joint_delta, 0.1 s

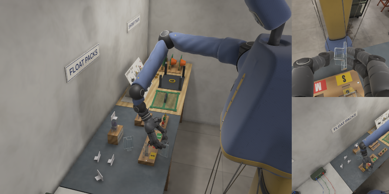R joints 87 34 -121 110 -60 28 90, 462 -118 140, -64 19 -75, 29 96 0, 26, tips 0 -25 176, 15 23 178, -15 24 178. Torso joints 940. Base. Camera 288 994 1103, 22 -84 -50, -96 -27 3

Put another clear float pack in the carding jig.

R488585516522550483580485t500504499i500497499m500498499 T499 B500500500
